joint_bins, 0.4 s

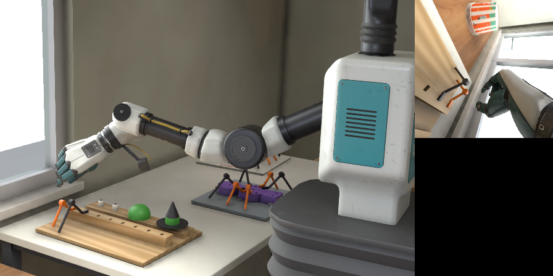R joints 54 -13 49 23 -56 -96, 745 -25 125, 70 -9 -71, 13 99 0, 12, tips 15 28 124, 15 66 125, 7 43 74, -10 40 66, -22 39 60. Torso joints 400. Base. Camera -299 1294 663, 43 -87 -24, -89 -45 3

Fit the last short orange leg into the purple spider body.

133 128 110 134 140 120 32 128 128 128 128 128 128 128 128 128 128 128 128 128 128 128 128 128 128 128
